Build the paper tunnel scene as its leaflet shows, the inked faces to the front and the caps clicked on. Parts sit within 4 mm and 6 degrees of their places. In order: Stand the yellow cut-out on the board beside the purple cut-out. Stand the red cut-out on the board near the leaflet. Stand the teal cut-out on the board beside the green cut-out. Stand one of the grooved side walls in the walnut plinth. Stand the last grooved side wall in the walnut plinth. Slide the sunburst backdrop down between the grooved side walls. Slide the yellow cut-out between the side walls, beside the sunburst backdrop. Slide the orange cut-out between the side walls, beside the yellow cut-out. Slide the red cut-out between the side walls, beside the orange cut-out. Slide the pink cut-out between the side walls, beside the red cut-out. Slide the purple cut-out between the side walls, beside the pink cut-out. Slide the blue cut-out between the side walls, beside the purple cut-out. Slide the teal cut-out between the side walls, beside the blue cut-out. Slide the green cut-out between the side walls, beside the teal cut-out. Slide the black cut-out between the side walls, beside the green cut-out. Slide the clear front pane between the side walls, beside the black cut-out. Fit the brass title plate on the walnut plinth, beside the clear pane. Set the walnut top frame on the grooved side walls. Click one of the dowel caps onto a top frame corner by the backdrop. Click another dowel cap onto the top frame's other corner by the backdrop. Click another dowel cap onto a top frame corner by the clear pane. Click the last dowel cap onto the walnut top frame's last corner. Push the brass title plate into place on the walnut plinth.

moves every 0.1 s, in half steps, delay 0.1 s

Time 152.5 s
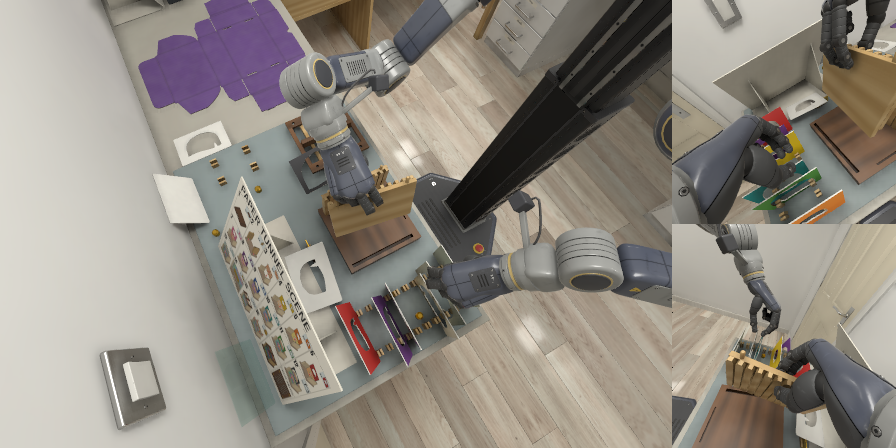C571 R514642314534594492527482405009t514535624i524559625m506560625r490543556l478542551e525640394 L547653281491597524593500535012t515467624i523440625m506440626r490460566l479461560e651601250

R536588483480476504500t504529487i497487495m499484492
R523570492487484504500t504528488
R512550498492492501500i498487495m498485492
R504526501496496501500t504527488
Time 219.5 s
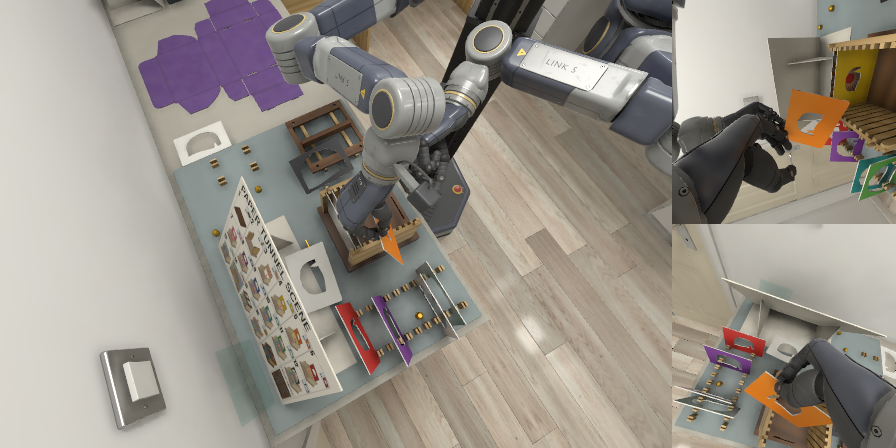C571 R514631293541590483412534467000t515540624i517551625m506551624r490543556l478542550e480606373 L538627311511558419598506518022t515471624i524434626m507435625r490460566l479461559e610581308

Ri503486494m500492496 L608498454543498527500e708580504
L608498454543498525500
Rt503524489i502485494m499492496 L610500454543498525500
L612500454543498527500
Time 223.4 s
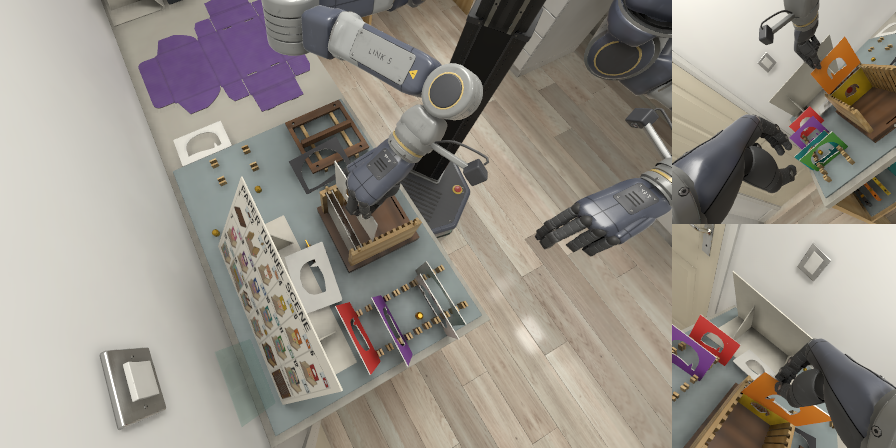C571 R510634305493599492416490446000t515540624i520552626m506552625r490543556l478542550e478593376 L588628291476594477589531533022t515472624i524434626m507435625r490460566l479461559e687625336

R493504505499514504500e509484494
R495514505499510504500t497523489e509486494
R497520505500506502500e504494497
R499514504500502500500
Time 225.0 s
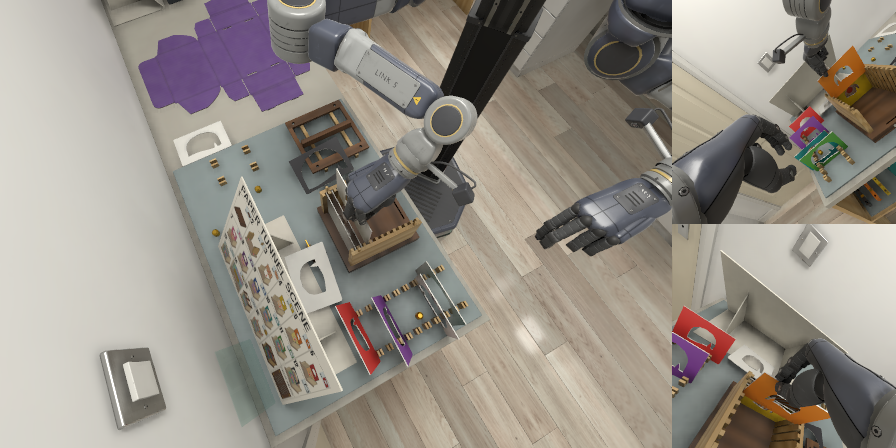C571 R509644306489599492412486455000t514541624i520552626m506552625r490543556l478542550e480595374 L588628291476594477589531533022t515472624i524434626m507435625r490460566l479461559e687625336

hold
R498520502e502506498
R498542502e501516496
R499552504e499526496
R500552502e499528496
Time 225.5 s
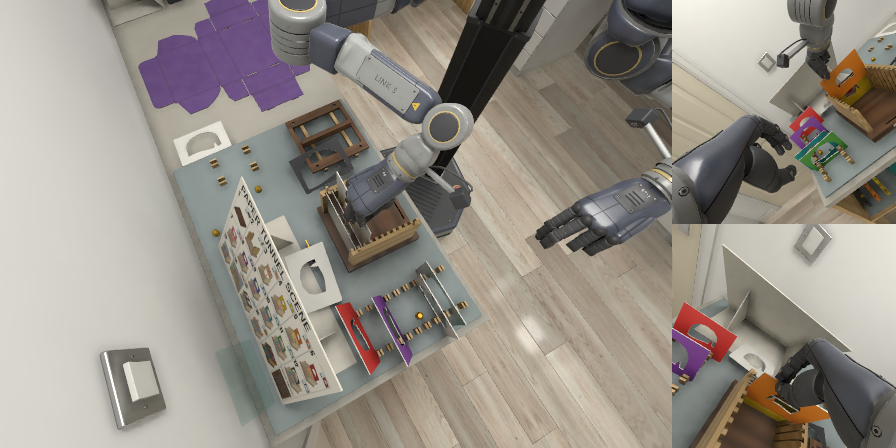C571 R509648306489599492412486455000t514541624i520552626m506552625r490543556l478542550e480596373 L588628291476594477589531533022t515472624i524434626m507435625r490460566l479461559e687625336

R501552504e503530493
R501548504e505524493
R498538502
R498528502
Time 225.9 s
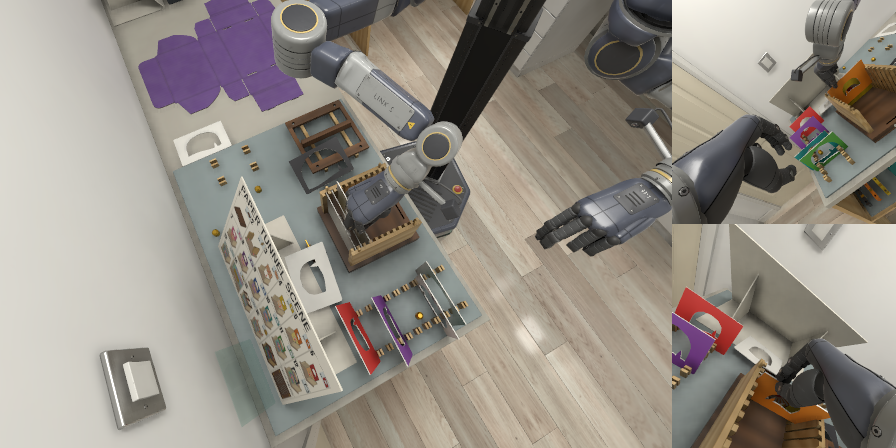C571 R509660306489599492412486455000t514541624i520552626m506552625r490543556l478542550e480602373 L588628291476594477589531533022t515472624i524434626m507435625r490460566l479461559e687625336

R498514502
hold
hold
hold
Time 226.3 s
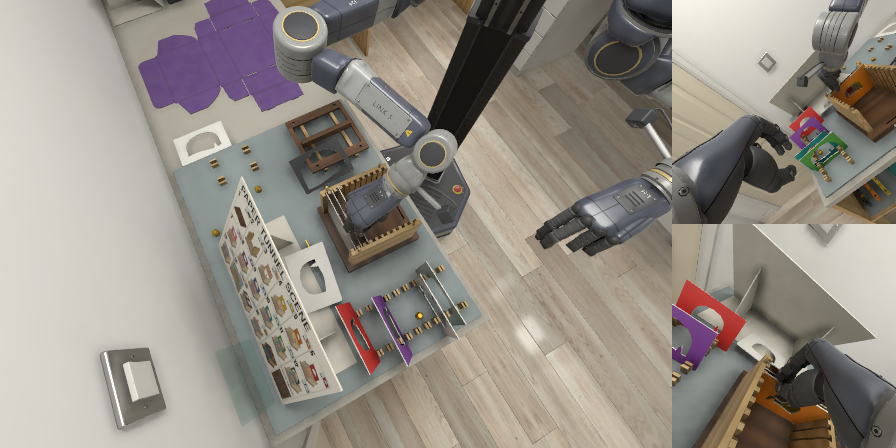C571 R509664305489599492412486455000t514541624i520552626m506552625r490543556l478542550e480604372 L588628291476594477589531533022t515472624i524434626m507435625r490460566l479461559e687625336

Rt498512496i500491497m500495498
R498496502t499500500i500499500m500499500
R501476504t500499500i499501500m500501500
R500454502t500498500i499505501m500503500
R497444492499500496500t500498499i499505500m500504499
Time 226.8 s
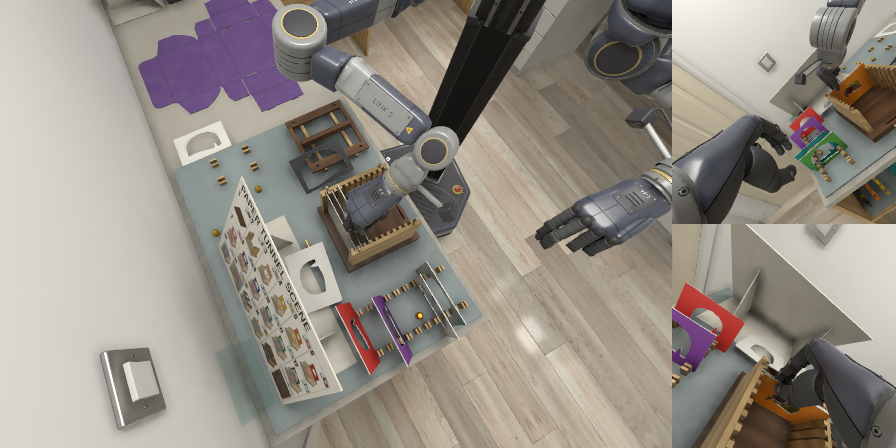C571 R509660305489599492412486455000t514538625i520552626m506553625r490543556l478542550e480603372 L588628291476594477589531533022t515472624i524434626m507435625r490460566l479461559e687625336

R490446477498500490500t500493500i500512500m500508500r500499502l500499501e499476504
R478456447496500478500t501493500i501513499m500507500r500498505l501498505e497488505
R465468419496502468500i503508498r500499504l500499504e500502500
R458490404495502462500t501499500i503502499r500497504l501498504e506522491
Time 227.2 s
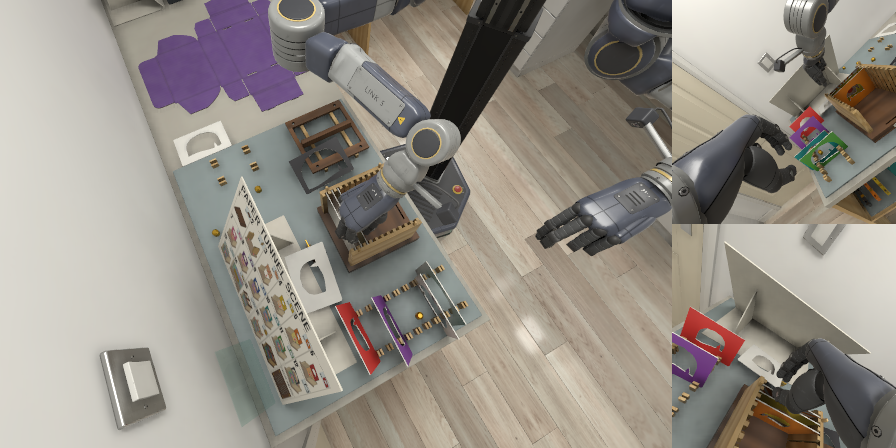C571 R507650297500600490410496456016t515531624i520563626m506561625r490542559l478540554e479599374 L588628291476594477589531533022t515472624i524434626m507435625r490460566l479461559e687625336

R460512400495500462500t500501500i503499500r500498504l501499504e517534481
R460534403494500465500l501499504e527542471
R464552411494502467500r500500502e538546465
R468562424495502470500r500500502e545544466
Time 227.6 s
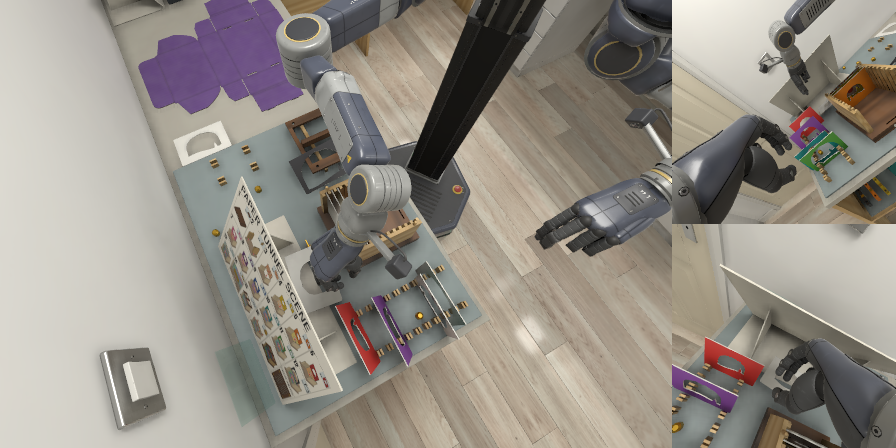C571 R499654275527595488412520457016t515531624i523563625m506562625r490540564l479539558e483605370 L588628291476594477589531533022t515472624i524434626m507435625r490460566l479461559e687625336

R474562436493502475500l500500501
R481552453495502483500r500501501
R487538470498500488500
R494520487497500494500
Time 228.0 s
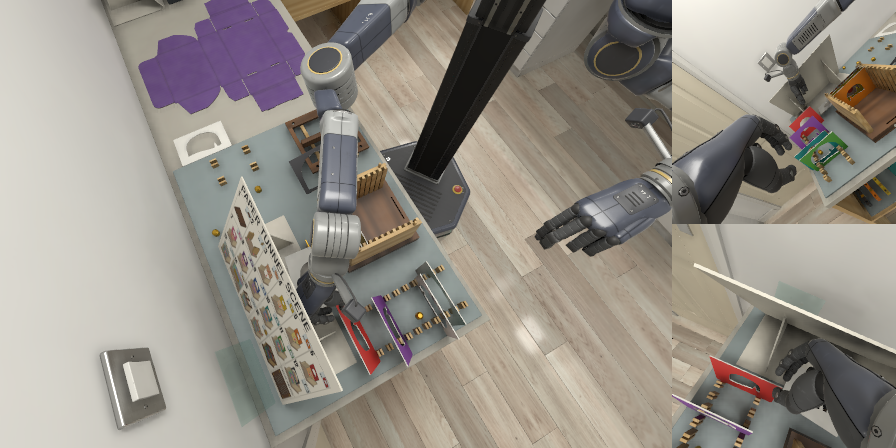C571 R494665262543589485416533457016t515531624i524563625m506562625r490540566l479539560e493612362 L588628291476594477589531533022t515472624i524434626m507435625r490460566l479461559e687625336

hold
hold
hold
hold
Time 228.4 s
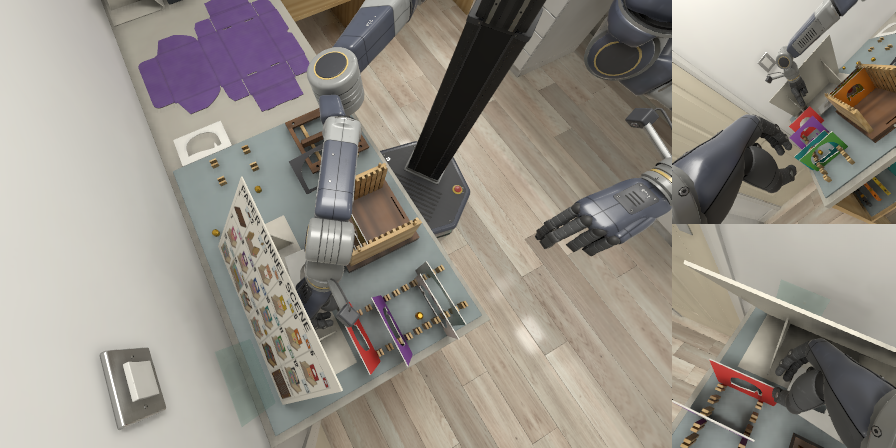C571 R494667261544588484417534456016t515531624i524563625m506562625r490540566l479539560e496614360 L588628291476594477589531533022t515472624i524434626m507435625r490460566l479461559e687625336

hold
R508514501
R514526500
R516528499
R512524500
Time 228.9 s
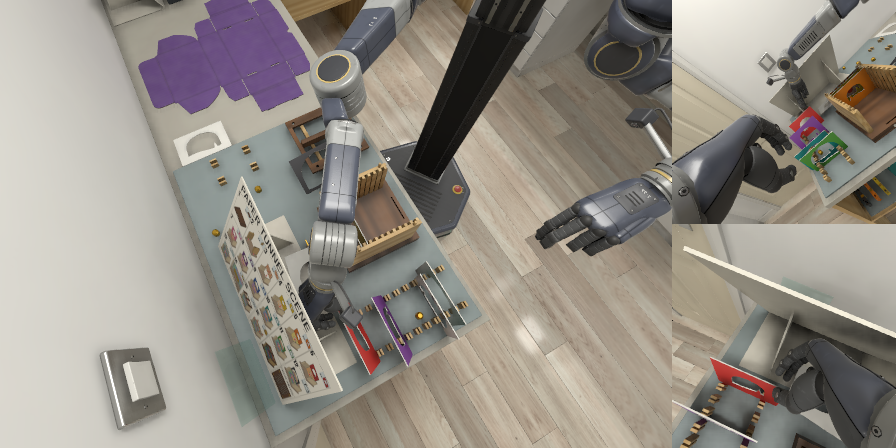C571 R495670260544588484417534457016t515531624i524563625m506562625r490540566l479539560e498615360 L588628291476594477589531533022t515472624i524434626m507435625r490460566l479461559e687625336

R512522500
R510520500
hold
R501502504
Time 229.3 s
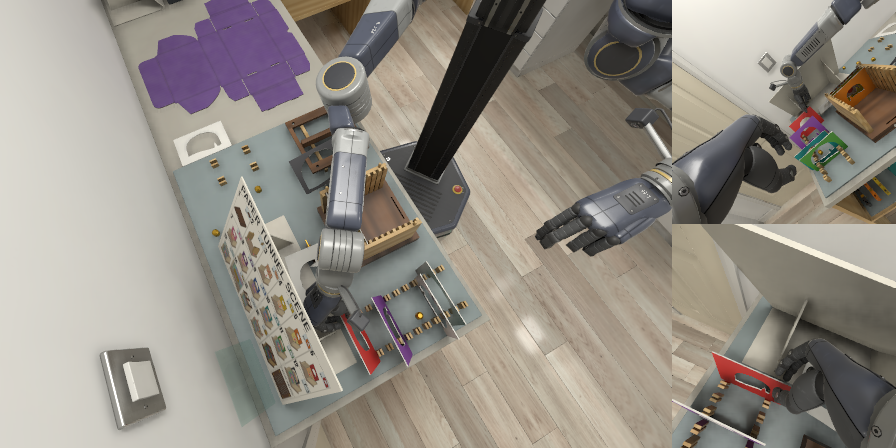C571 R498675259544588484417534457016t515531624i524563625m506562625r490540566l479539560e500617359 L588628291476594477589531533022t515472624i524434626m507435625r490460566l479461559e687625336

hold
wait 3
R501498506
hold
hold
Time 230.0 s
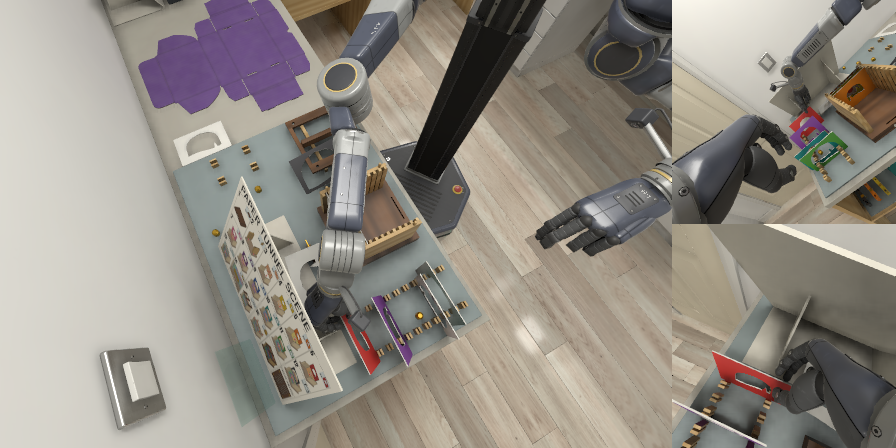C571 R498676259544588484417534457016t515531624i524563625m506562625r490540566l479539560e500618359 L588628291476594477589531533022t515472624i524434626m507435625r490460566l479461559e687625336

hold
Rt500505500i500495500m500496500
hold
Rt500505500i500495500m500495500
Rt500504500i500495500m500495500
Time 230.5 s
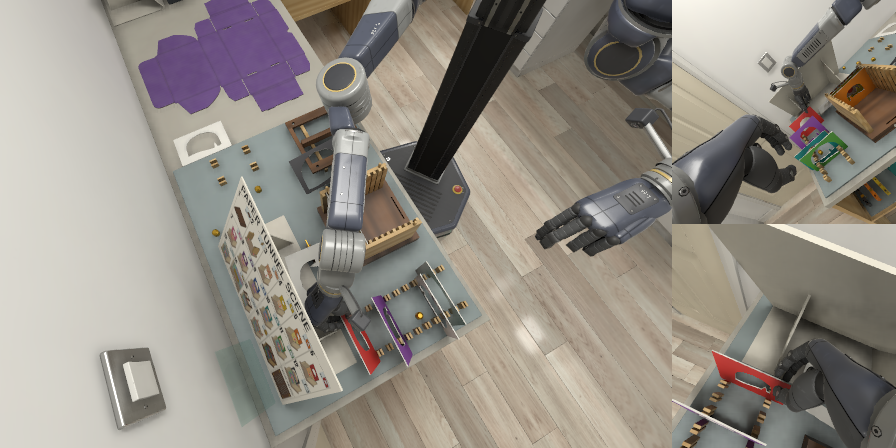C571 R498676259544588484417534457009t515535624i524559625m506559625r490540566l479539560e500618359 L588628291476594477589531533022t515472624i524434626m507435625r490460566l479461559e687625336

Rt500504500i500495500m500495500
Rt500504500i500495500m500495500
Rt500505500i500496500m500496500
Rt501509497i499496498m500497498r500500499l500500499
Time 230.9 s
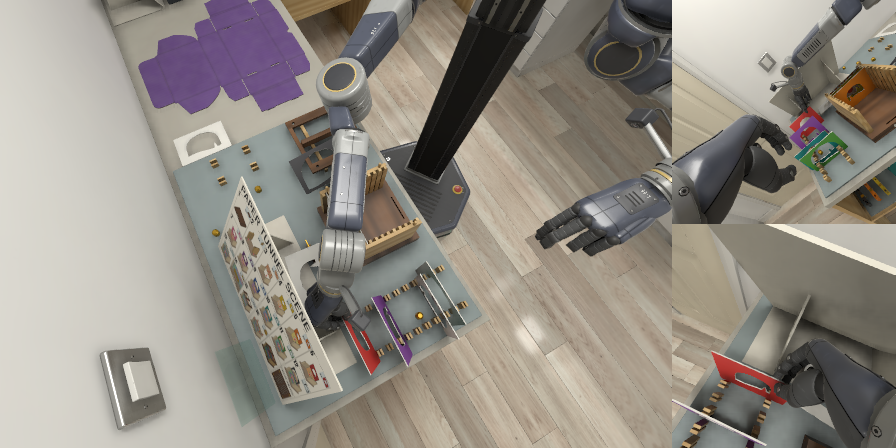C571 R498676259544588484417534457000t515539625i524554626m506554626r490540566l479539560e500618359 L588628291476594477589531533022t515472624i524434626m507435625r490460566l479461559e687625336

Rt502518492i498492496m499493495r500500497l501500497
Rt503525487i497489494m499489493
Rt503523489r500500497l501501497
Rt503523489i497488495r500500497l501501497
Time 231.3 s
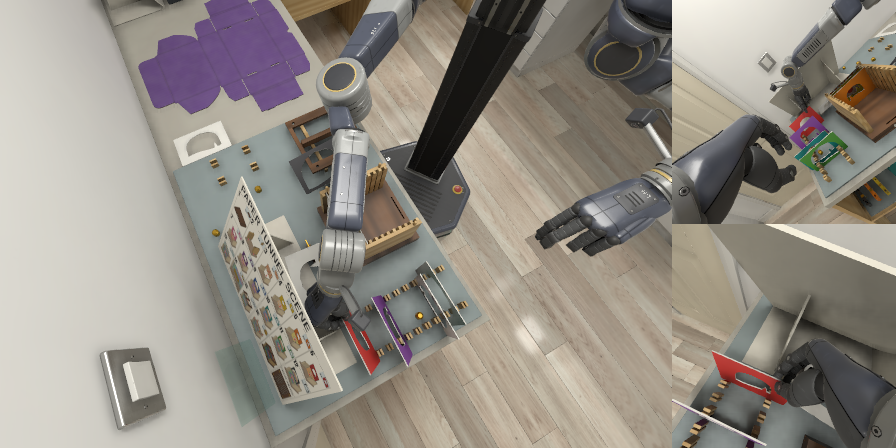C571 R498676259544588484417534457000t515541624i524553625m506553625r490540563l479539557e500618359 L588628291476594477589531533022t515472624i524434626m507435625r490460566l479461559e687625336

Rt503523490
Rr500500497l500500498
hold
R501488504r500501497l500500498
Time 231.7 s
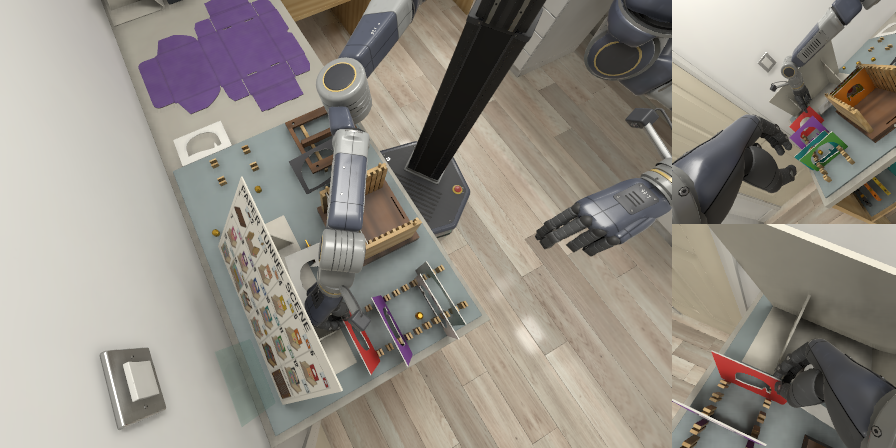C571 R498676259544588484417534457000t515541624i524552625m506553625r490540560l479540554e500618359 L588628291476594477589531533022t515472624i524434626m507435625r490460566l479461559e687625336

R501474504
R499456504
R499438504r500501499l500501499
R499424504
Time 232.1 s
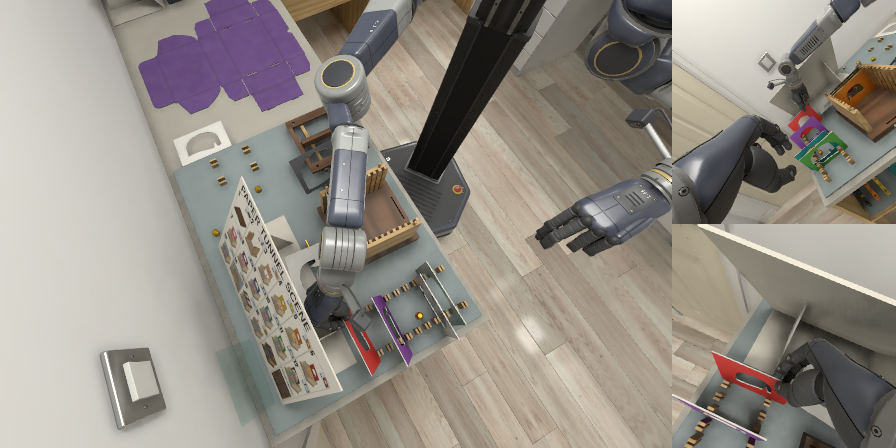C571 R498671259544588484417534457000t515541624i524552625m506553625r490541557l479540552e499616359 L588628291476594477589531533022t515472624i524434626m507435625r490460566l479461559e687625336

R501418506e498456500
R501416506r499501499l500501499
R501416504
R501416504
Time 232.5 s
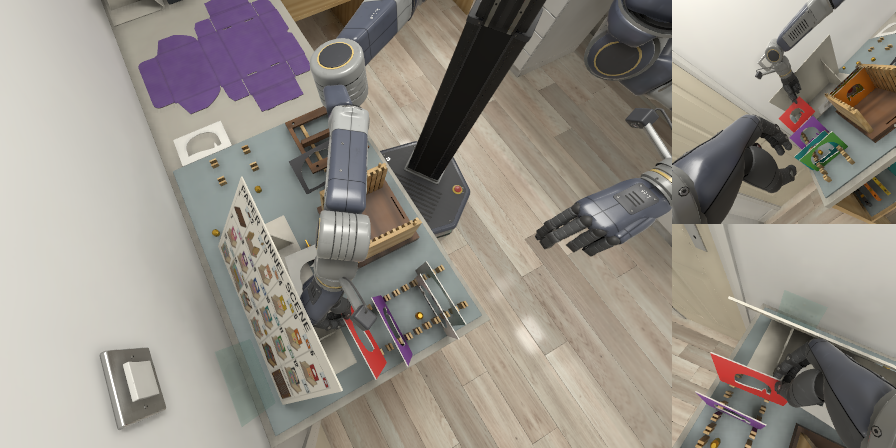C571 R498654259544588484416534457000t515541624i524552625m506553625r490542557l478541551e498607359 L588628291476594477589531533022t515472624i524434626m507435625r490460566l479461559e687625336

R499416504
R497426505
R499444504
R501464506
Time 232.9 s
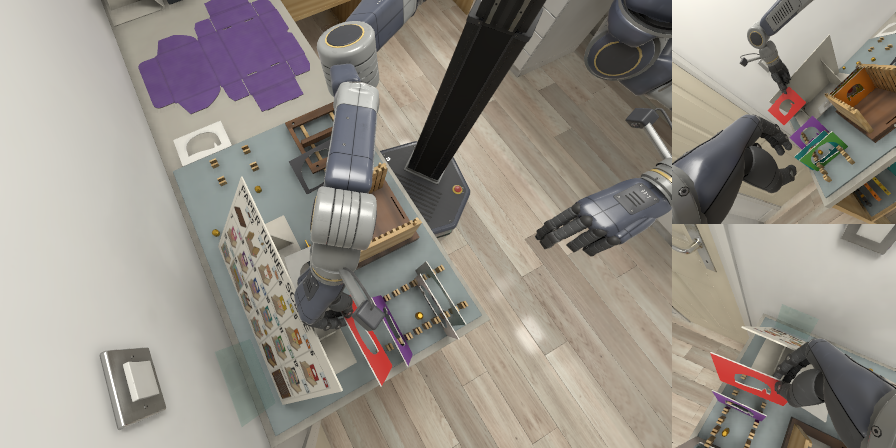C571 R498637259544588484417534457000t515541624i524552625m506553625r490542556l478542551e502598357 L588628291476594477589531533022t515472624i524434626m507435625r490460566l479461559e687625336

hold
hold
hold
hold
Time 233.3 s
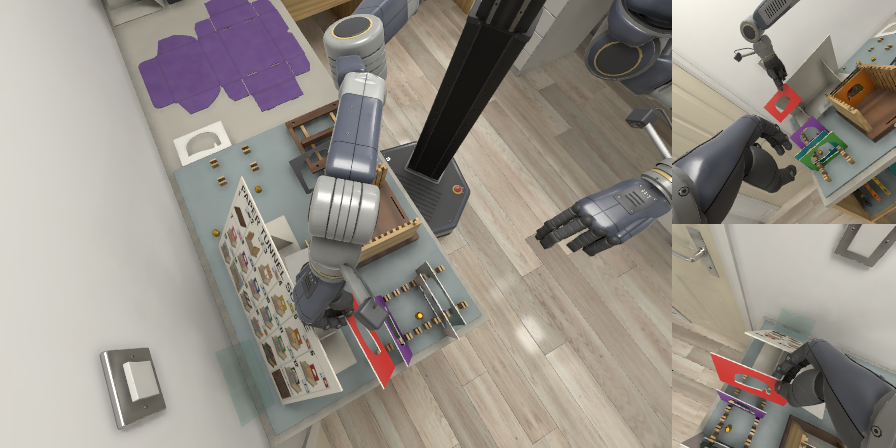C571 R499632259544588484417534457000t515541624i524552625m506553625r490542556l478542551e504595357 L588628291476594477589531533022t515472624i524434626m507435625r490460566l479461559e687625336

R500498522498500502500
R501496540497502505500e427510533
R499498553495502507500e421508545
R504498566495500507500e425506548
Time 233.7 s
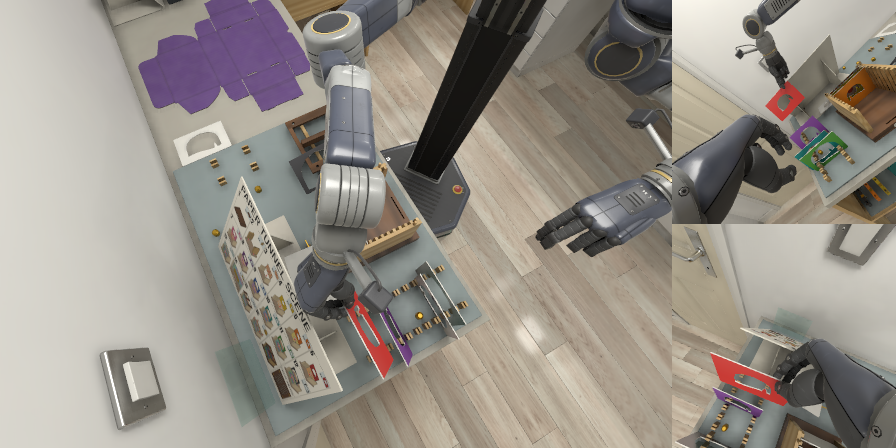C571 R499632264542589482415531457000t515541624i524552625m506553625r490542556l478542551e496596361 L588628291476594477589531533022t515472624i524434626m507435625r490460566l479461559e687625336

R506496578495500509500
R506496590494502511500
R508496604492502512500
R508496614492502514500e439492578
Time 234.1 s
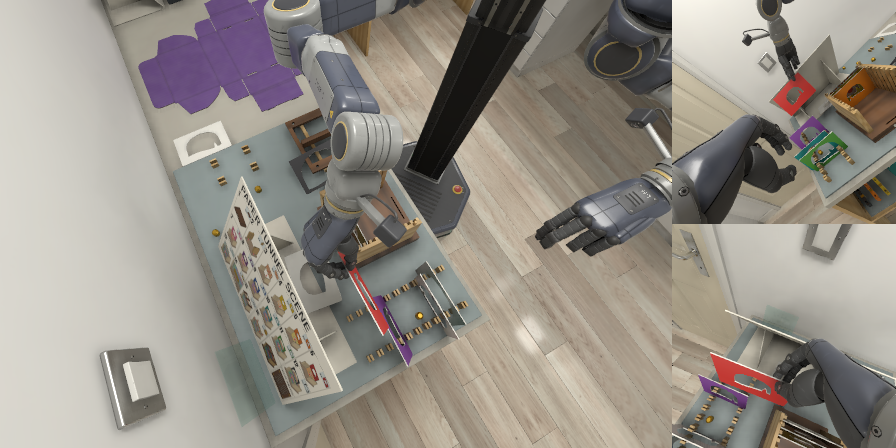C571 R500632281534591478413522457000t515541624i524552625m506553625r490542556l478542551e479598374 L588628291476594477589531533022t515472624i524434626m507435625r490460566l479461559e687625336

R507496619493502516500
R507496619495502515500
R507496619492502514500e466492571
R508496614492502514500e472486570
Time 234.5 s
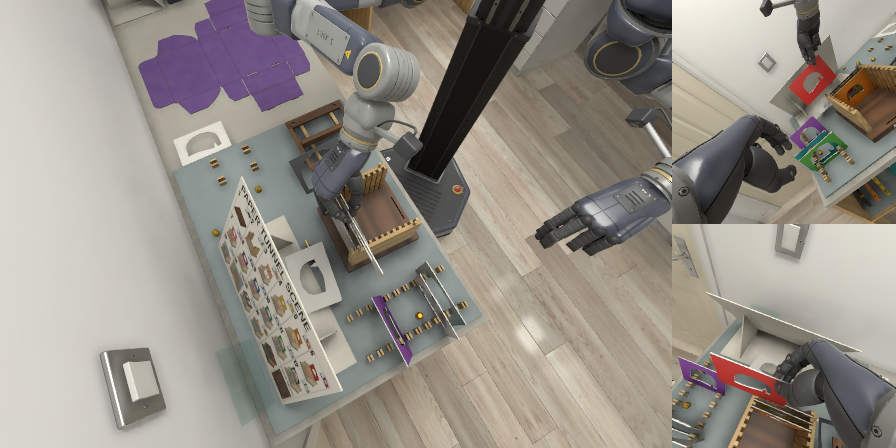C571 R501631306523593471410509457000t515541624i524552625m506553625r490542556l478542551e467597391 L588628291476594477589531533022t515472624i524434626m507435625r490460566l479461559e687625336

R507498606494502513500
R505504586496502511500
R504518554497500507500
R503522526
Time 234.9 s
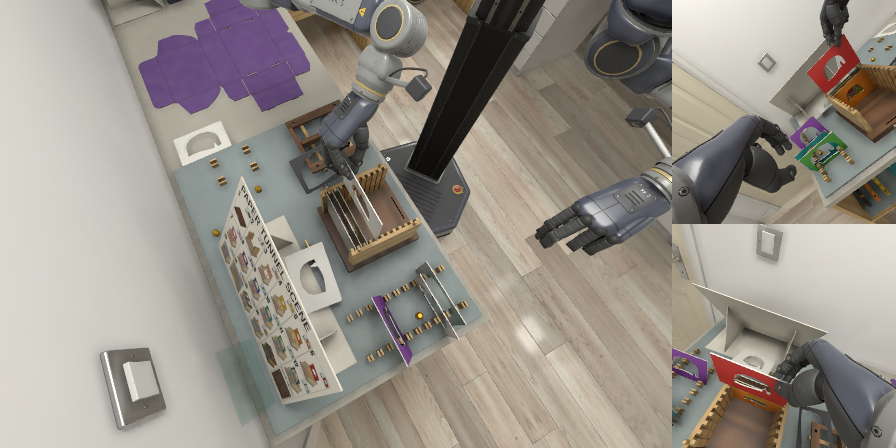C571 R502632326514593466409498459000t515541624i524552625m506553625r490542556l478542551e462595405 L588628291476594477589531533022t515471624i524434626m507435625r490460566l479461559e687625336

R502514510
hold
hold
Ri496487494r500501500
hold
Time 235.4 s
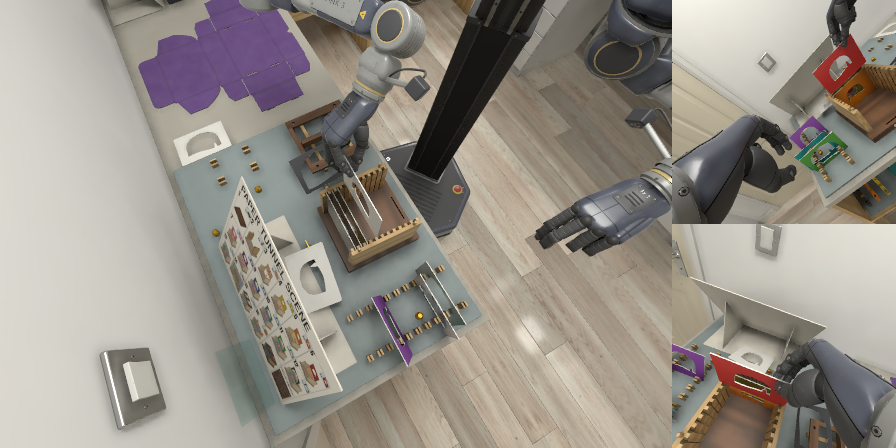C571 R503635328513593466409498458000t515541624i524552625m506553625r490543556l478542551e461597407 L588628291476594477589531533022t515472624i524434626m507435625r490460566l479461559e687625336

hold
R500500500500500502500
hold
R498498500
hold
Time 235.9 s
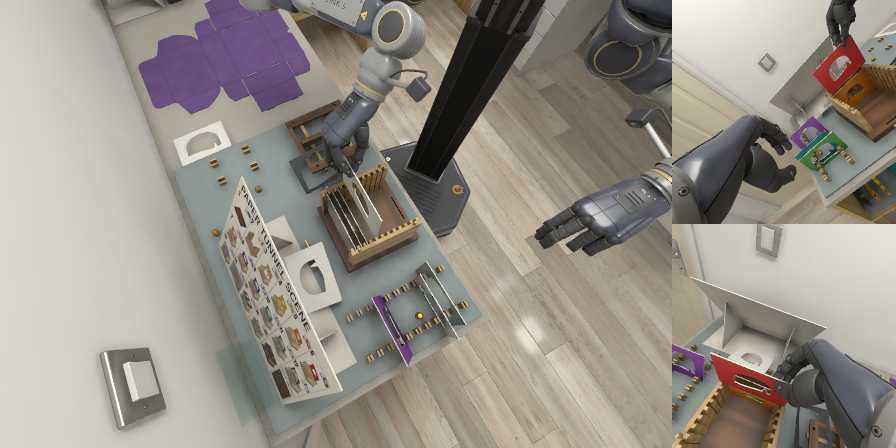C571 R503635328513593467409497458000t515541624i524552625m506553625r490543556l478542551e461597407 L588628291476594477589531533022t515471624i524434626m507435625r490460566l479461559e687625336

hold
R503516504498502500500e500502498
R503532504498502502500e499508496
R503534504e499512496
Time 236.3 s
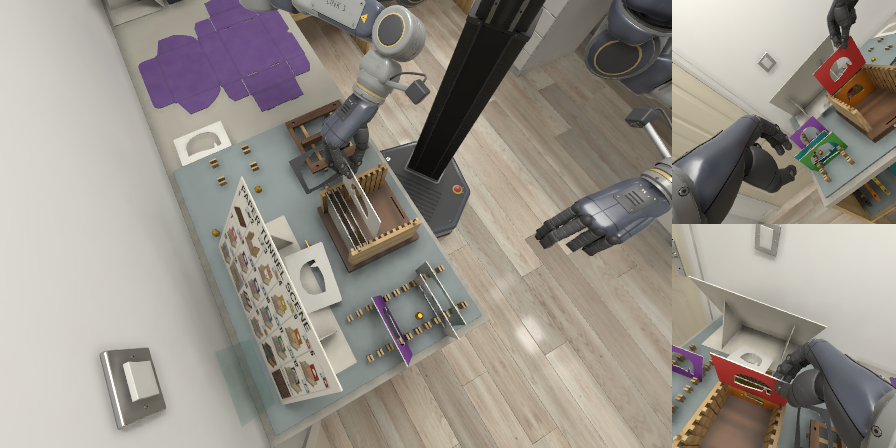C571 R502637328512593466409497459000t515541624i524552625m506553625r490543556l478542551e461597407 L588628291476594477589531533022t515471624i524434626m507435625r490460566l479461559e687625336

R500528502
R500526502
R501526504
R501516504
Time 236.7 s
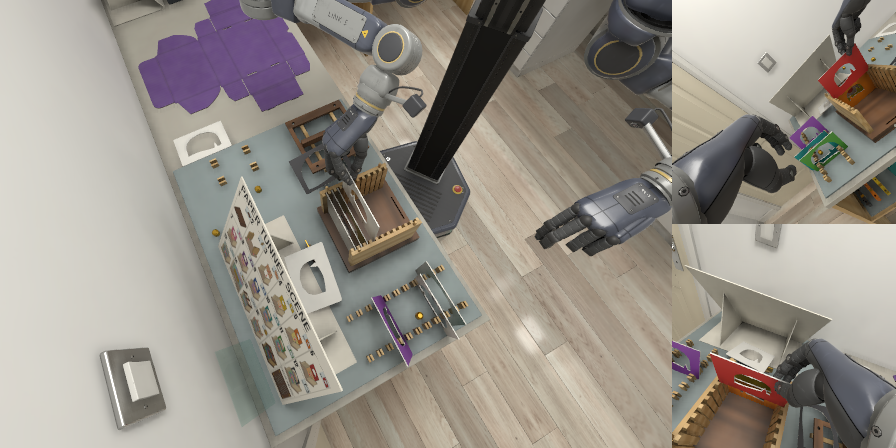C571 R503644328511593466409496459000t515541624i524552625m506553625r490543556l478542551e461600406 L588628291476594477589531533022t515472624i524434626m507435625r490460566l479461559e687625336

hold
hold
R500526502
R500552502e501524496
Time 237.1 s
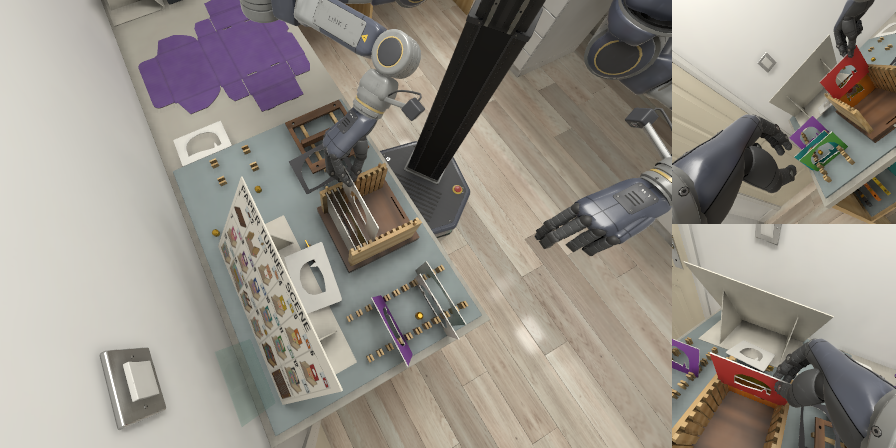C571 R502646328511593466409496459000t515541624i524552625m506553625r490543556l478542551e461601406 L588628291476594477589531533022t515472624i524434626m507435625r490460566l479461559e687625336

R500564502e499530496
R500562502e500530498 Le500498498
R500552502e502526498 Le500496498
R500536502e503520495
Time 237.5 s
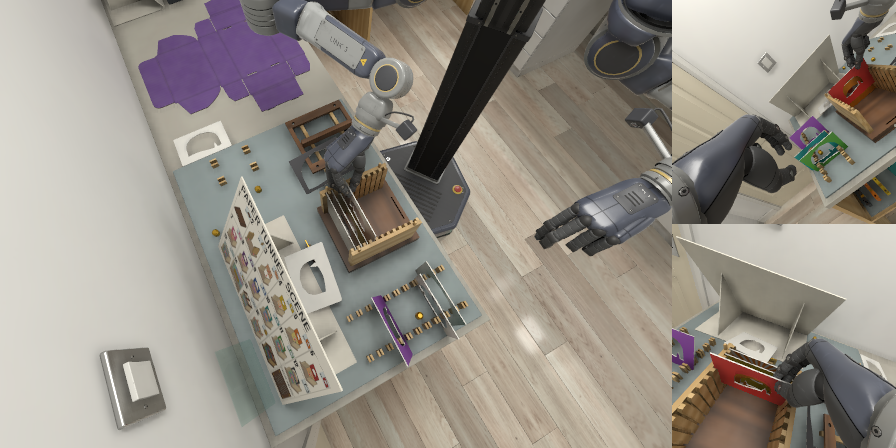C571 R503660328512593466409496459000t515541624i524552625m506553625r490543556l478542551e461607406 L588628291476594477589531533022t515472624i524434626m507435625r490460566l479461559e687625336

R500518502e500514500
Re500504500
hold
hold
